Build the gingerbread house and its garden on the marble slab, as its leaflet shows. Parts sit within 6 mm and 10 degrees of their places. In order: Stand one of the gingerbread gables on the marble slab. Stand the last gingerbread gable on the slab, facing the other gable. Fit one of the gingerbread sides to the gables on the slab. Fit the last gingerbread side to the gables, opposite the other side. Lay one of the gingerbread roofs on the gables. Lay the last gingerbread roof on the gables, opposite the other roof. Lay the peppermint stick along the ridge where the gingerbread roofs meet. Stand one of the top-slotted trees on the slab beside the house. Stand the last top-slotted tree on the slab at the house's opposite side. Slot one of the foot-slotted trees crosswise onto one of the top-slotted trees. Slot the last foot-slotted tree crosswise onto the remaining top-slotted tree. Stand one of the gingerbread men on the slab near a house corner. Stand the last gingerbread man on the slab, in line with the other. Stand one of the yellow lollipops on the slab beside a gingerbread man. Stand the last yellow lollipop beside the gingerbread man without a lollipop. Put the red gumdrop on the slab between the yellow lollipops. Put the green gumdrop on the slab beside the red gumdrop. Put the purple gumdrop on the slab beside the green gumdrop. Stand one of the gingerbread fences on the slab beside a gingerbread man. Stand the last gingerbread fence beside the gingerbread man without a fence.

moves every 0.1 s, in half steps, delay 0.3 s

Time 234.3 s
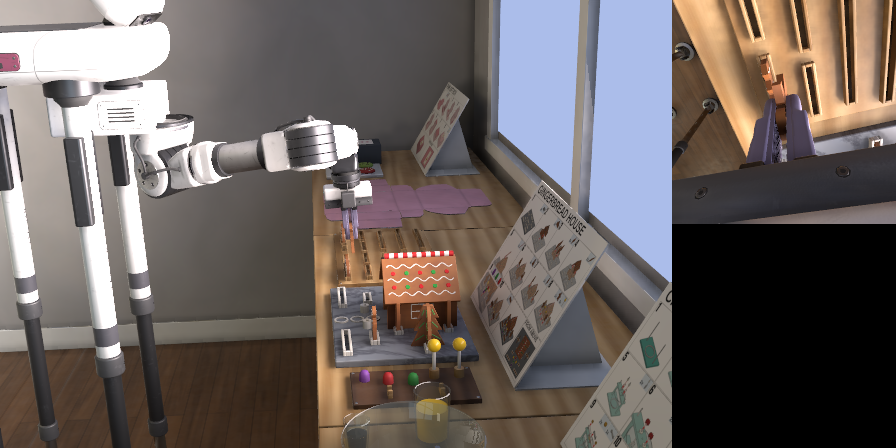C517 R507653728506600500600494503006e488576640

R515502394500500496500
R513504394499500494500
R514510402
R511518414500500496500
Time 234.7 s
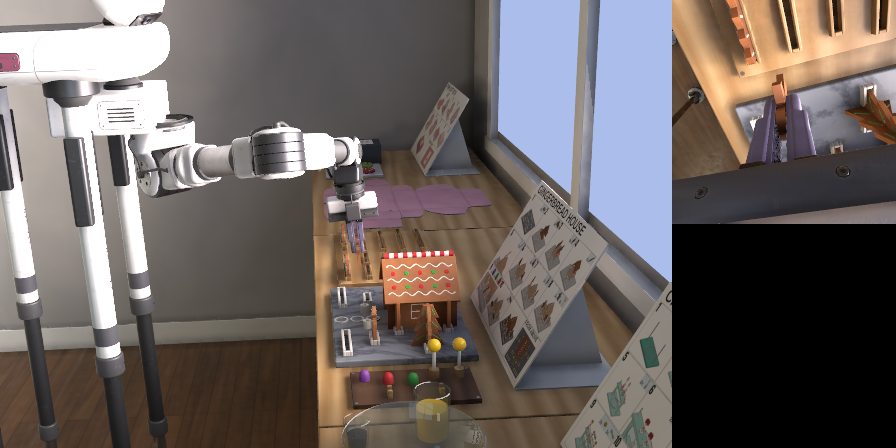C517 R510654705510600501599490503006e473575622

R508528445
R503534475
R501522494
hold
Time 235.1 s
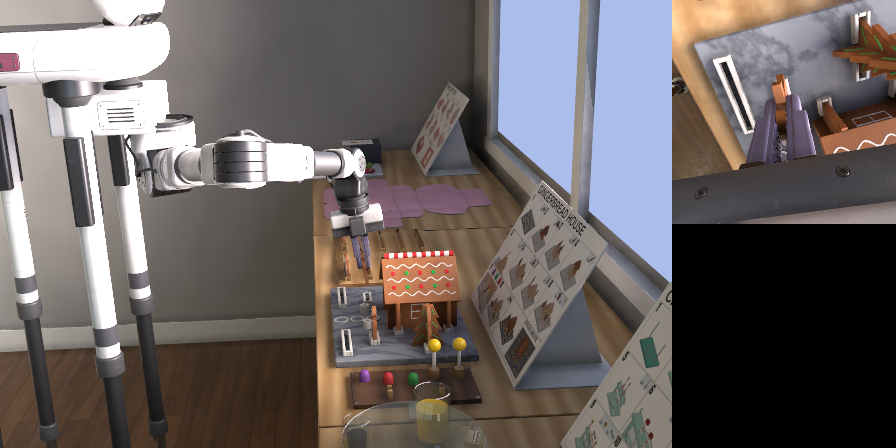C517 R513656684513599501599487503006e458576609

hold
hold
hold
R498506498
R498510498
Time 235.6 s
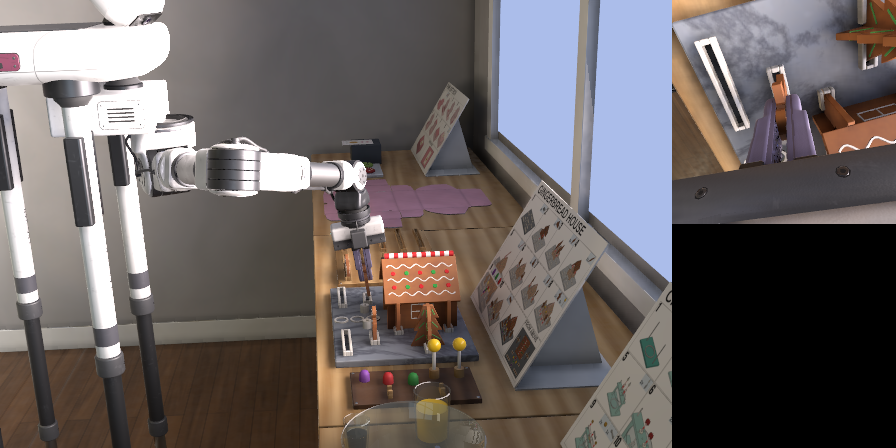C517 R514661681513599501599487503006e457579608

R498510498
R500508498
R498504498
R496502500
R496502500500502502500
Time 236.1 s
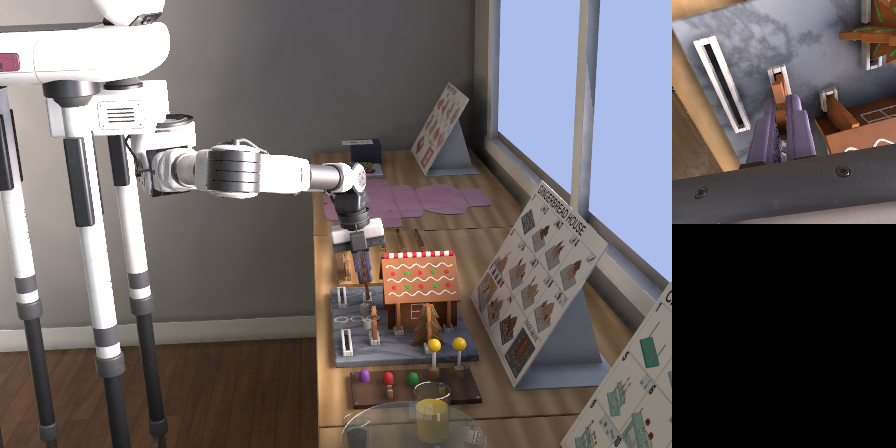C517 R513662680513599501599487503006e457579607

R498504500500502504500
R502504500501500510500
R504508502500500516500
R506512501500500518500
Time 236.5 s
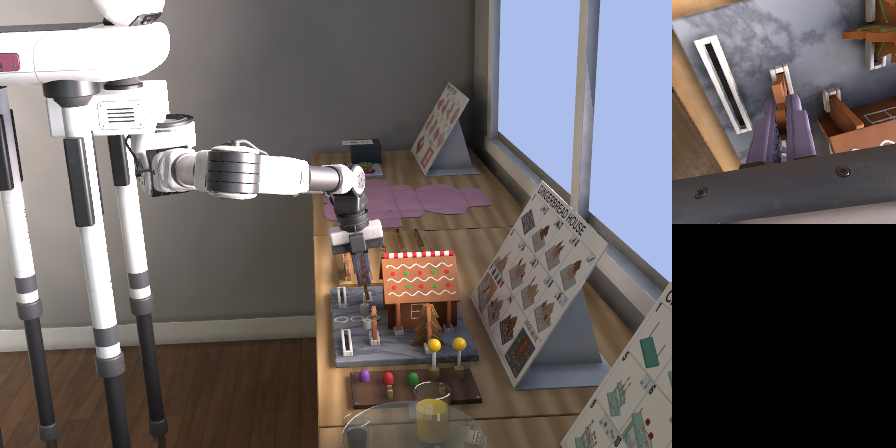C517 R513663680513599501599487503006e457580607

R504510502500500516500
R504506500
hold
R500500500
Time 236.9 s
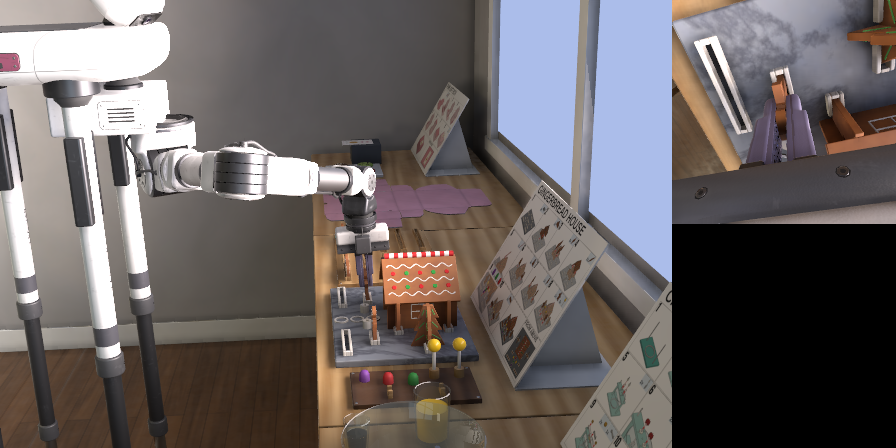C517 R514664680503600501600497503006e460581609

hold
R500500500500500500516
hold
hold
hold
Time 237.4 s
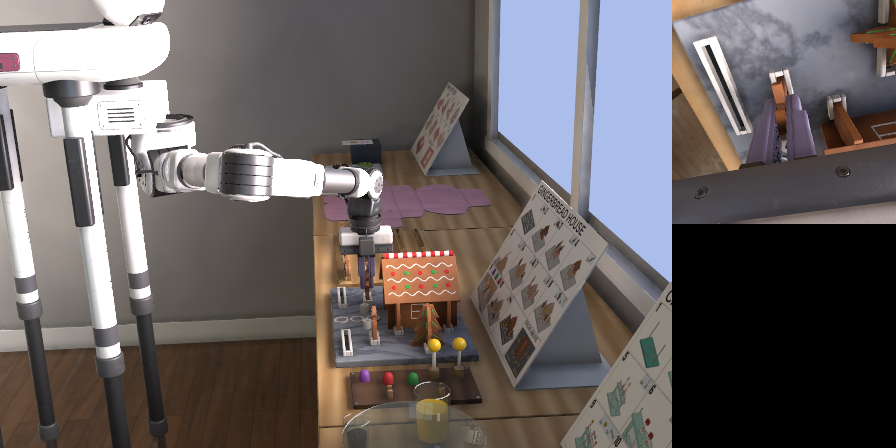C517 R514665680499600501600501503006e462582610

hold
hold
R500496500
R500480500
R500460500
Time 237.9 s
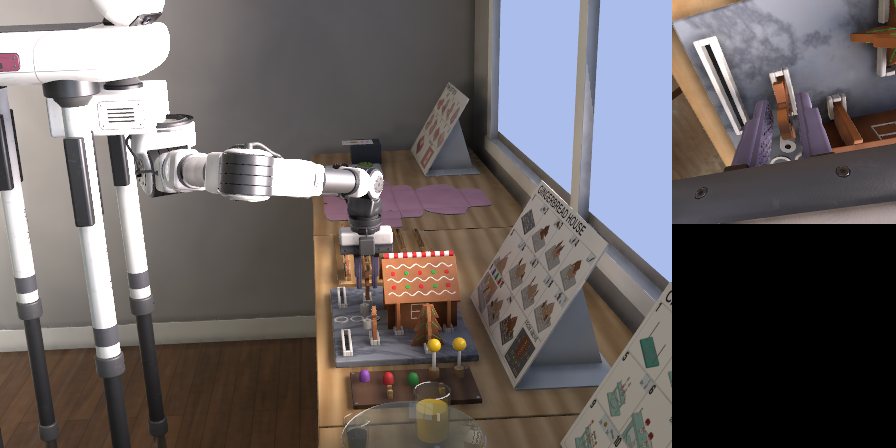C517 R514665680499600501600501502022e462582610

R498432500
R500410498500498500500
R503400488500494500500
R507404473498490500514
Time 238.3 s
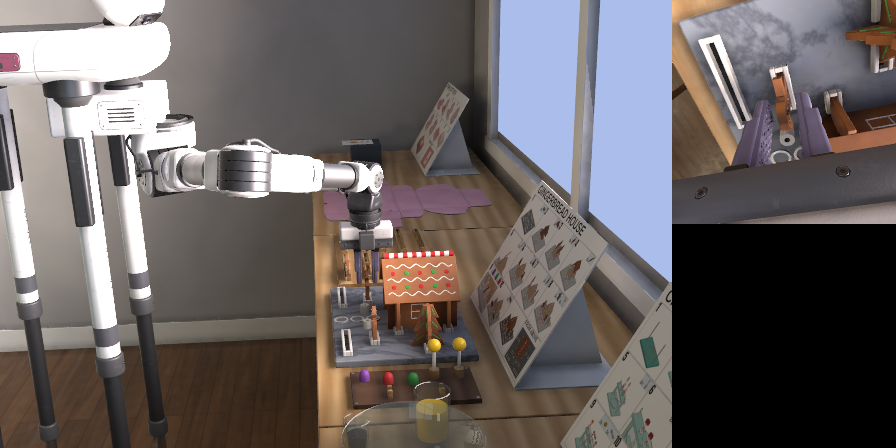C517 R514661680500600501600500502022e461579610

R514420446498480498500
R522442425496470498500
R527470411496466498500
R528492408496464496500
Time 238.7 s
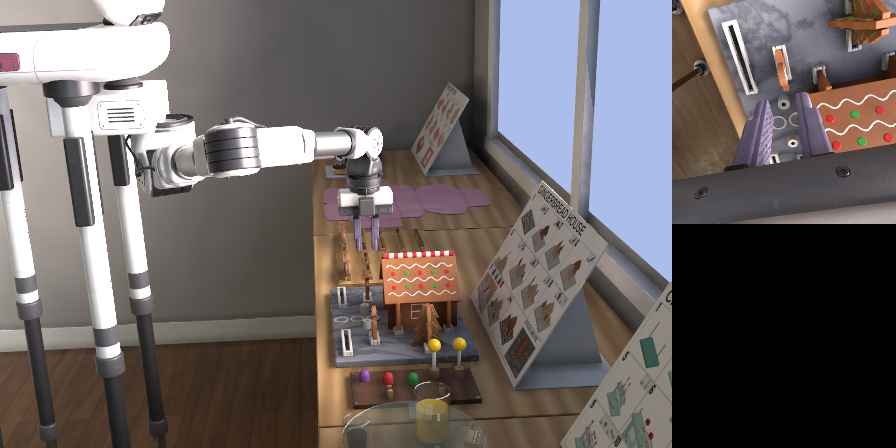C517 R515640677500600500600500506022e456569610

R528506406496464496500
R528512408494464497500
R528514408494464497500
R529512410494462497500
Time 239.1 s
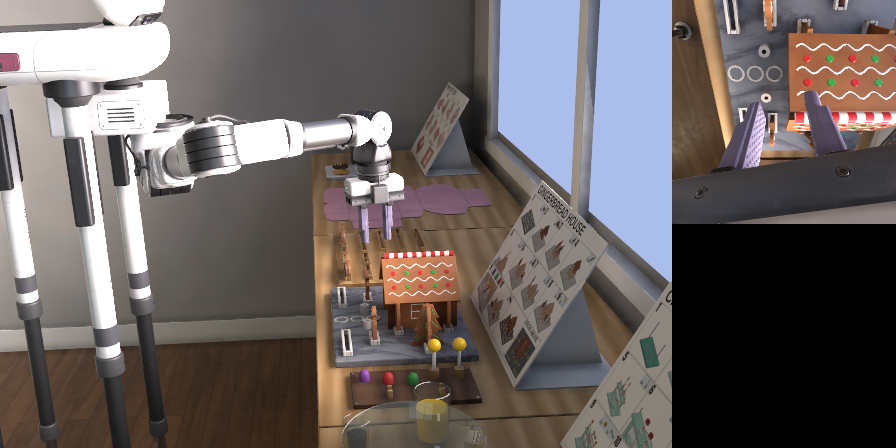C517 R520633660502600498595498530036e447569605

R527512411496462496500
R527512411495464494500
R529514410493464495500
R529512410494464497500
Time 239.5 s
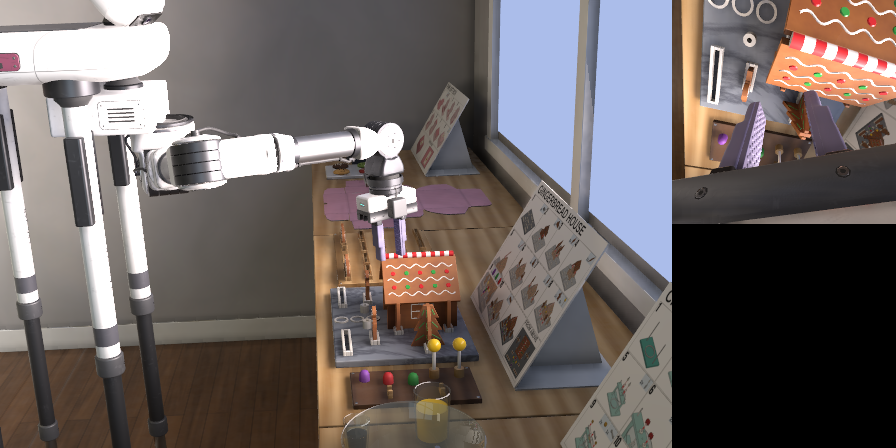C517 R526635640505600495583498555036e442574602

R529512410494464497500
R529512410495464494500
R528514408495462494500
R528520408494464497500
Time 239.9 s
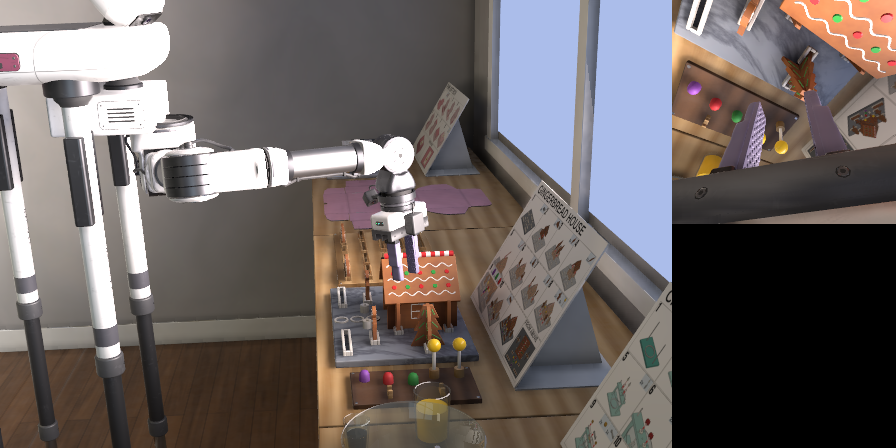C517 R532638621509599494565498576036e439578600

R524540423494470497500
R520556440496476496500
R512556464498486498500
R504542485
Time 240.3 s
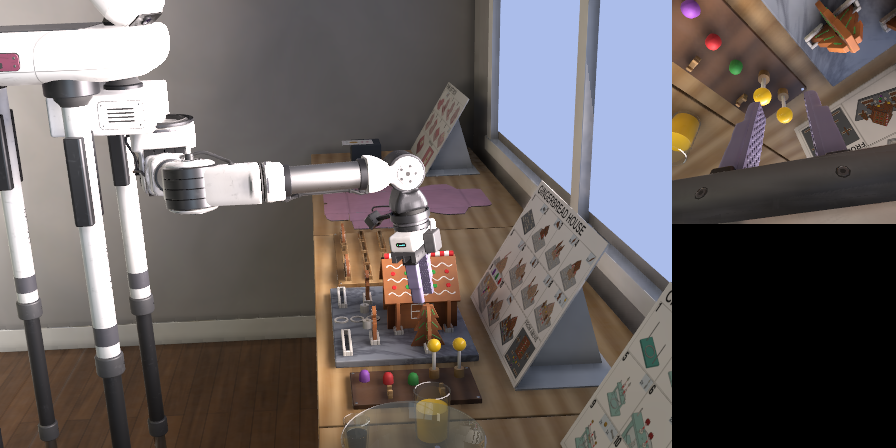C517 R538642601514599494542499591036e440583599

R502522498498498498500
R500508500
R500502500500500500500
R500500500
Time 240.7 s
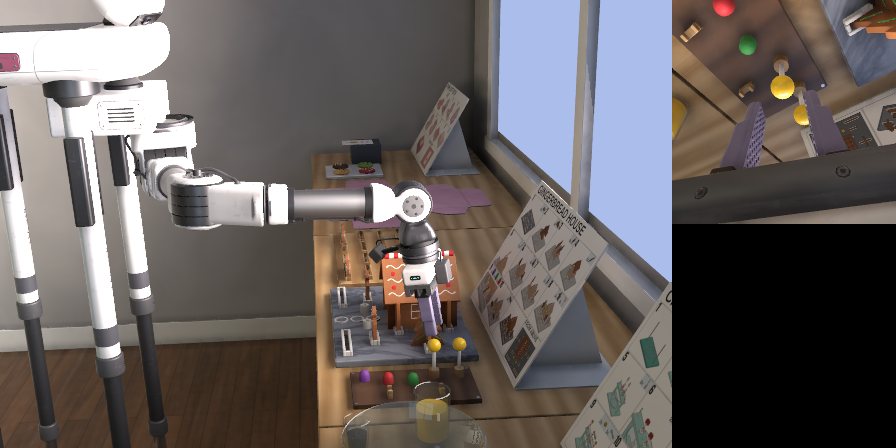C517 R541652592515599495532500595036e442590599

hold
hold
hold
R500516500
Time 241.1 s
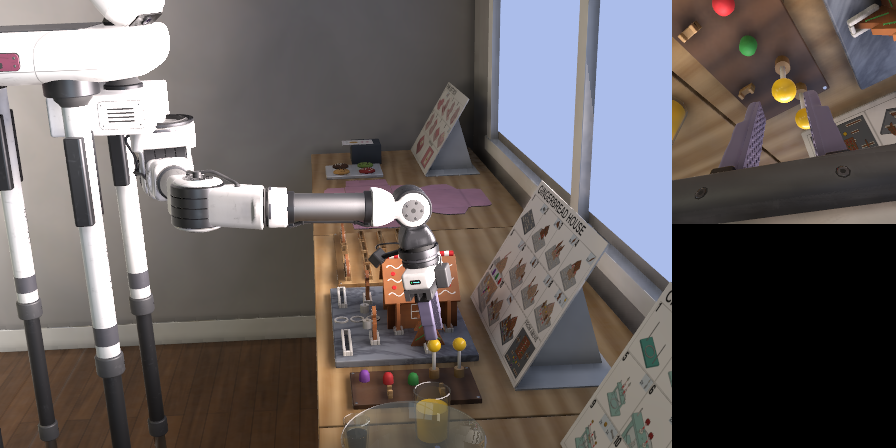C517 R541654592516599494531501595036e441590599

R502532500502500500500
R502538502
R500534500500500502494
R500520500
R500508500
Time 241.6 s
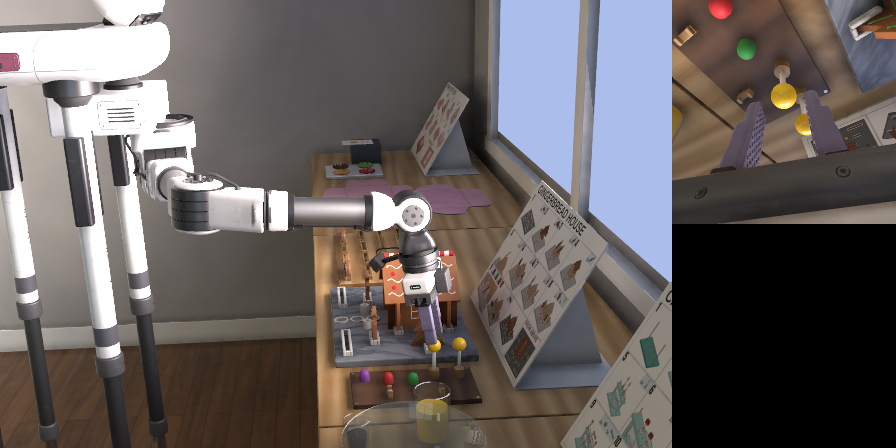C517 R541657592516599495531500595036e442592599

hold
R500500500500500498494
hold
R500500500500500500494
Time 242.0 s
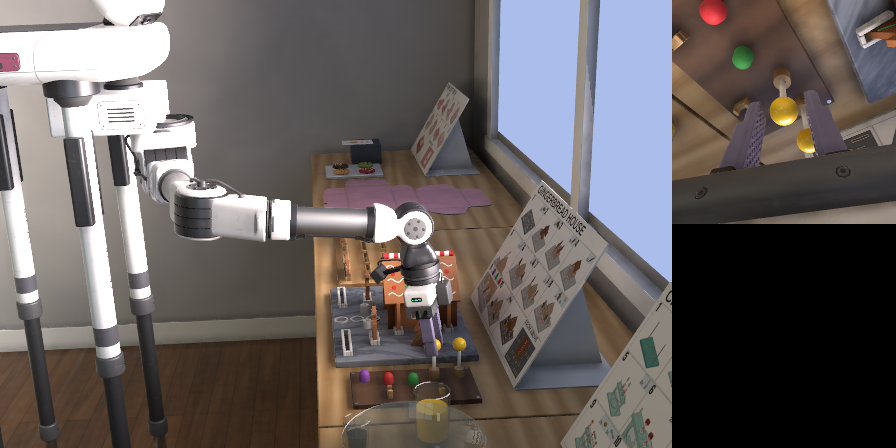C517 R541662593515599495531500595032e442594599

hold
R500500500500500500494
hold
R500500500500500500494
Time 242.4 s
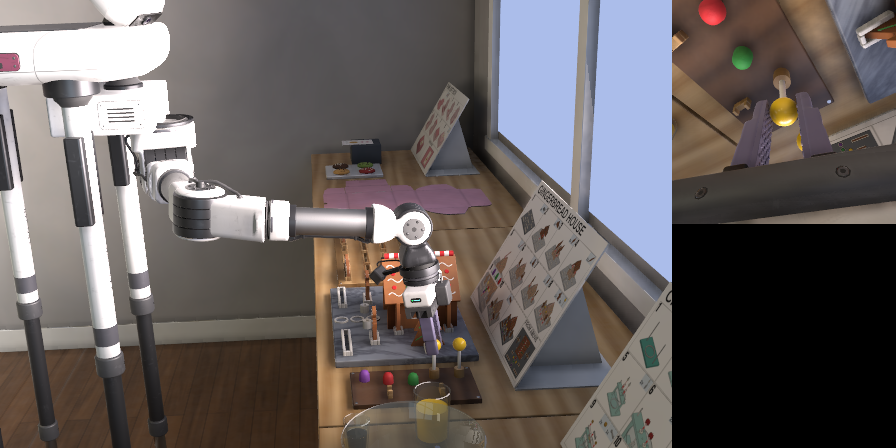C517 R541662593515599495531500595023e442595599

hold
R500496500
R500480500
R500458502
R495430511502500500500
R489412525504498500500
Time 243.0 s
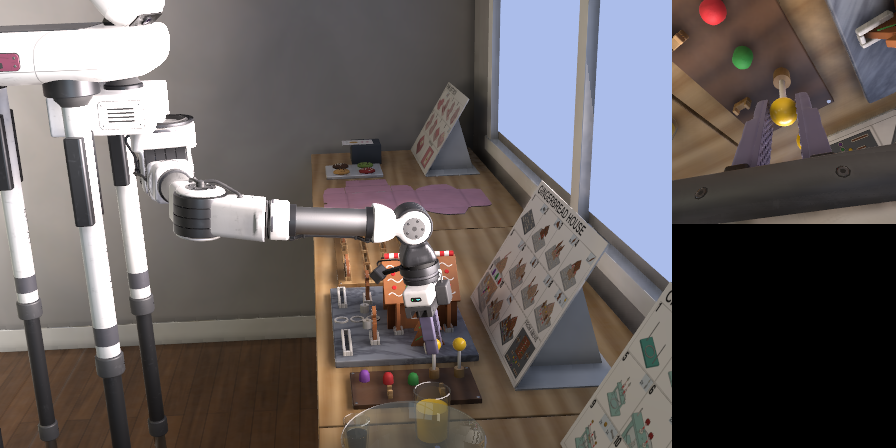C517 R541661593515599495531500595022e442594599

R479416549506492499500
R469432572508488499500
R463450590510488499500
R458464599512486499500
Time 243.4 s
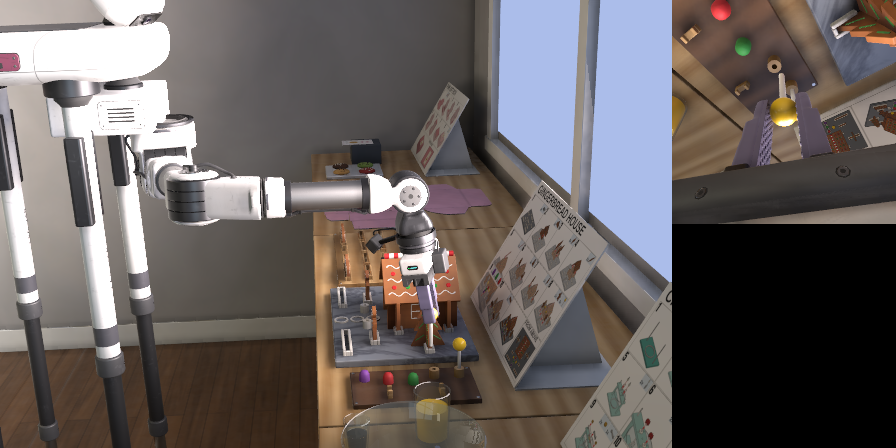C517 R540645596516599497530498595022e440588599

R457470603514484499500
R457472603514484499500
R457472603514486499500
R457472603512486499500
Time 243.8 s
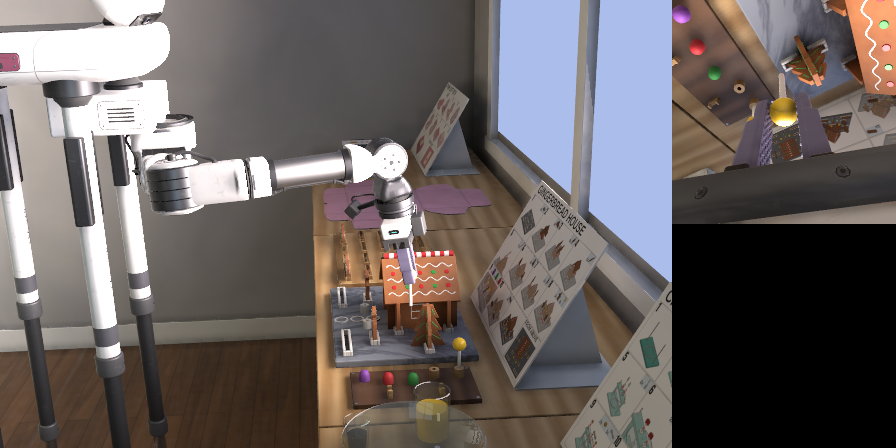C517 R532635616518598505520491598022e433582597

R457472603512484499500
R459476603514484500500
R459492603514486499500
R460514597512486499500
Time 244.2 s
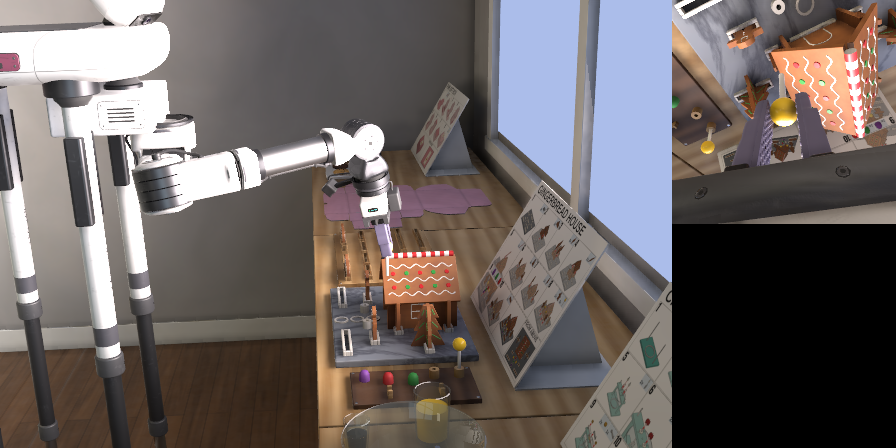C517 R522628638518597516509483598022e428581596

R471554569510490499500
R484588540506494499500
R494602517
R498596504
